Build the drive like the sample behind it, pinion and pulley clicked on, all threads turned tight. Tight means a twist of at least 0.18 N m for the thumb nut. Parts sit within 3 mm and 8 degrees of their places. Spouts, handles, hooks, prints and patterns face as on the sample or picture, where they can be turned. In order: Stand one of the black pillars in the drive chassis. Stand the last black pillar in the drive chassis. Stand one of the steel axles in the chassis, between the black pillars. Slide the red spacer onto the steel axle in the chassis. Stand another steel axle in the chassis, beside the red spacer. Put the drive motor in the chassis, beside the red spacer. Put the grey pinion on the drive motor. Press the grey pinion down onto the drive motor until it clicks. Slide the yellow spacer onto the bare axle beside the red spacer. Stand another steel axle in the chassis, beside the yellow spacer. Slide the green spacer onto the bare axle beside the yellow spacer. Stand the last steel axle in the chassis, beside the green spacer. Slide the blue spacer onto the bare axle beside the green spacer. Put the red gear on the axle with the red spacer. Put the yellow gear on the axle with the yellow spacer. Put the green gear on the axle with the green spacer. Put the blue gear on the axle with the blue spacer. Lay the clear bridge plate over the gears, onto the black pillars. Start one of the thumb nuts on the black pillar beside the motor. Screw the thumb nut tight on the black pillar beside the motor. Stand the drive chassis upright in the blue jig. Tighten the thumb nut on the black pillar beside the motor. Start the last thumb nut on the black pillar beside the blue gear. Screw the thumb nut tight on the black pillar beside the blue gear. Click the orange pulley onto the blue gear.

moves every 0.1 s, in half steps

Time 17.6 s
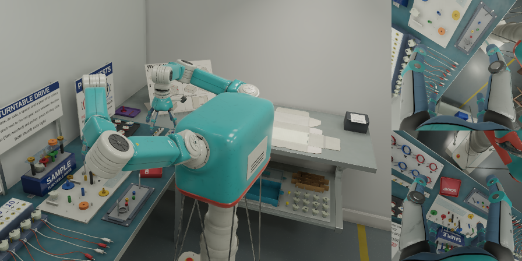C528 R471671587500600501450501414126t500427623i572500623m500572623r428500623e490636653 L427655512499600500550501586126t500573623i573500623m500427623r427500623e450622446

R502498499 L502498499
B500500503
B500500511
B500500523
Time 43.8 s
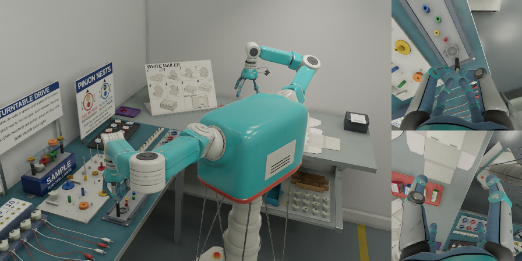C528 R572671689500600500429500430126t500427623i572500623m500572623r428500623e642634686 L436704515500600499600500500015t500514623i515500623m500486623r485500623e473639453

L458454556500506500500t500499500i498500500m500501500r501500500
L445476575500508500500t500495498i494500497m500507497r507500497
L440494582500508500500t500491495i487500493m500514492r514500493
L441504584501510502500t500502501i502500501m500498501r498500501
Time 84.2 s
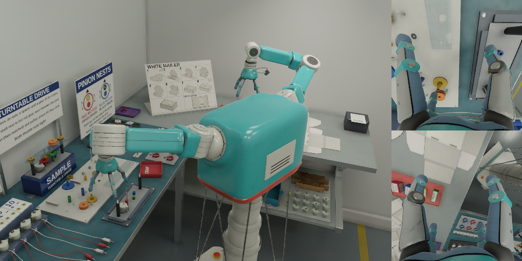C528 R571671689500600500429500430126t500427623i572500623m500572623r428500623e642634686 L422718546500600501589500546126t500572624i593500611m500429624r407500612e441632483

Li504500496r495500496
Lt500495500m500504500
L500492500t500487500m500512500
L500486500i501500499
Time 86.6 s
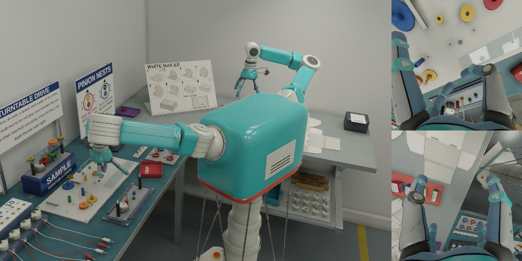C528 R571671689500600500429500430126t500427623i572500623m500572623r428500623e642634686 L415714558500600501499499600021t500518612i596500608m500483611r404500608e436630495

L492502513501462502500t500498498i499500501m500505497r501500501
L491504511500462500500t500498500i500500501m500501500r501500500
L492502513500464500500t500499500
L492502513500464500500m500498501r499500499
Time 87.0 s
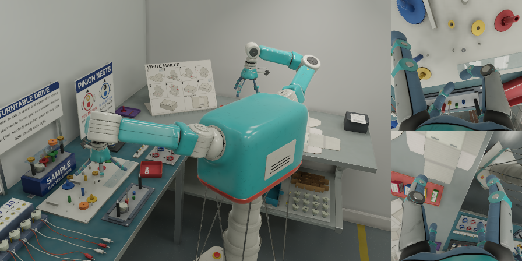C528 R571671689500600500429500430126t500427623i572500623m500572623r428500623e642634686 L413716561500600501471499596018t500516611i596500609m500485611r407500611e435630498

L492502513500464500500r497500497
L492504513500464500500i501500499r497500497
L492504513500464500500i502500498r497500497
L492502513500466500500
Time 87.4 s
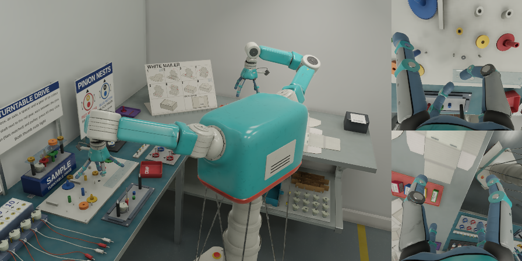C528 R571671689500600500429500430126t500427623i572500623m500572623r428500623e642634686 L411717564500600501447500585019t500516611i595500610m500484611r406500611e434631502

L492502513500466500500e496494522
L491504511500468500500e496496522
L492504513500470500500
L492504513500470500500
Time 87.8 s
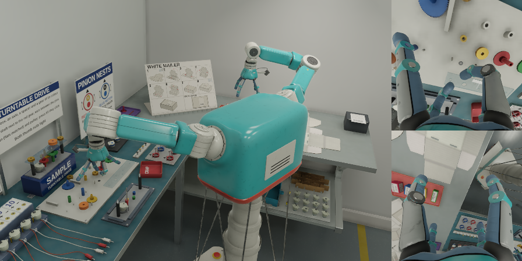C528 R571671689500600500429500430126t500427623i572500623m500572623r428500623e642634686 L409718567501600501428500570019t500516611i595500610m500484611r406500611e433631506

L494504512500470500500
L492506510500472500500
L496508508500480500500
L498506504501486502500
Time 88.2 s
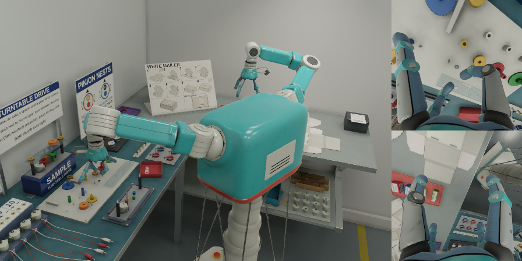C528 R571671689500600500429500430126t500427623i572500623m500572623r428500623e642634686 L407720569501600501417500556019t500516611i595500610m500484611r406500611e432632510

L500502500501492502500
L500500500
hold
hold
hold
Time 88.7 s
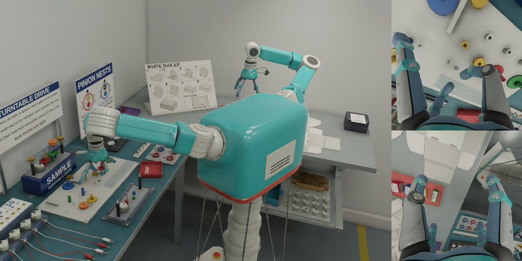C528 R571671689500600500429500430126t500427623i572500623m500572623r428500623e642634686 L407721570500600501416499554019t500516611i595500610m500484611r406500611e432632510

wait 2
L502494499500496500500
L502492499500492500500
L502492499500486500500
L499492498500480500500
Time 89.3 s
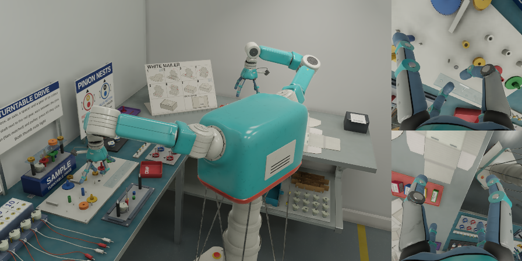C528 R571671689500600500429500430126t500427623i572500623m500572623r428500623e642634686 L407720570500600501413500549019t500516611i595500610m500484611r406500611e432632510

L499496498498474501500
L499500498498472501500
L501502497500476500500
L501500497500480500500
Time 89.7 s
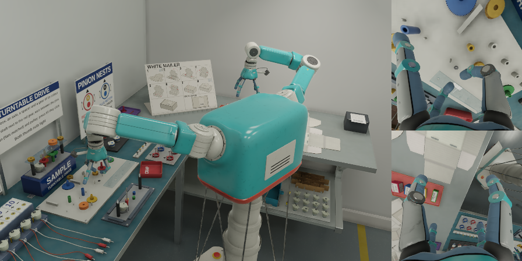C528 R571671689500600500429500430126t500427623i572500623m500572623r428500623e642634686 L407720569500600500405500531019t500516611i595500610m500484611r406500611e432632510

L502500499500486500500
L502500499
L502500499500498500500
hold
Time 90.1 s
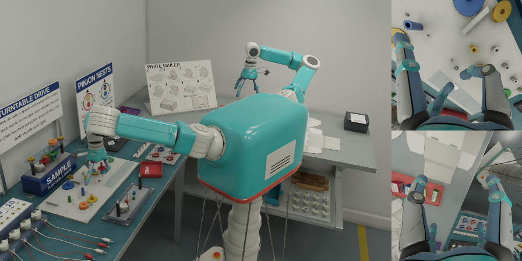C528 R571671689500600500429500430126t500427623i572500623m500572623r428500623e642634686 L407721569500600500403500525019t500516611i595500610m500484611r406500611e432632510

hold
hold
hold
L502510499
L502522499
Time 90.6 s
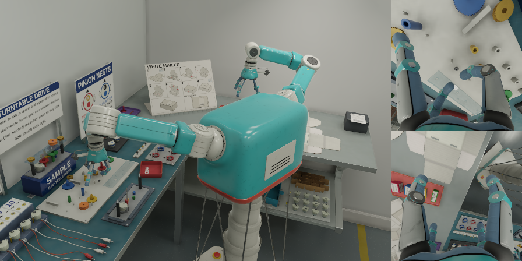C528 R571671689500600500429500430126t500427623i572500623m500572623r428500623e642634686 L407722569500600500403500525019t500516611i595500610m500484611r406500611e431632510

L501528497499500498500
L501526497
L500524500
L500520500
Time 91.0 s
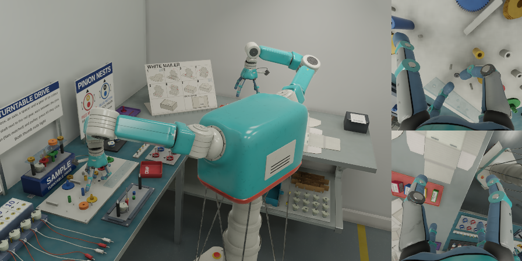C528 R571671689500600500429500430126t500427623i572500623m500572623r428500623e642634686 L407728569501600500403501525019t500516611i595500610m500484611r406500611e430635513

L502518499
L502514499
hold
L501500497
Lr497500498
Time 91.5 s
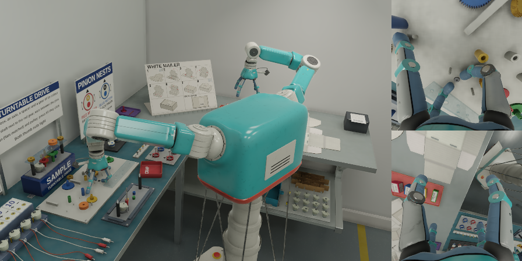C528 R571671689500600500429500430126t500427623i572500623m500572623r428500623e642634686 L407731569500600500403500525019t500516611i595500610m500484611r406500611e430636513

Lt500498499i501500499m500503498r498500498
Lt500497498i498500502m500505497r502500501
Li496500504r505500504
L500498500t500498499i495500504r505500504
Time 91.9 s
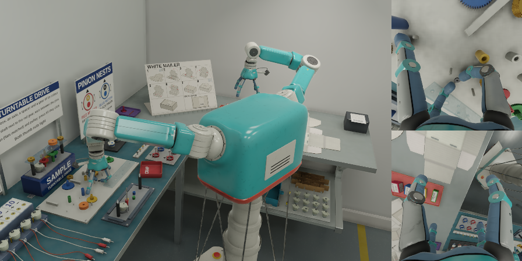C528 R571671689500600500429500430126t500427623i572500623m500572623r428500623e642634686 L407731569501600500403501525013t500514609i593500611m500488609r406500610e430637513

Lt500498500i495500504m500502500r505500504
Li495500504r505500504
Lr505500504
Lt500499500m500502500r505500504
L501500502t500499500r505500504
Lt500498500i496500503m500502500r505500504
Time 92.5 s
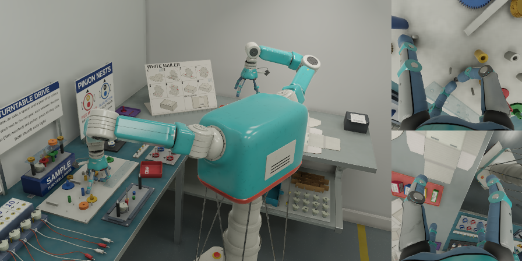C528 R571671689500600500429500430126t500427623i572500623m500572623r428500623e642634686 L407731569500600500403500525008t500511609i591500613m500490609r408500612e430636514

Lm500502500r505500504
Lt500498500
Li496500503m500502500
Lt500498500
Lm500502500
Lm500502499
Lt500499499m500502499
Lt500498499m500502499
Lt500499500
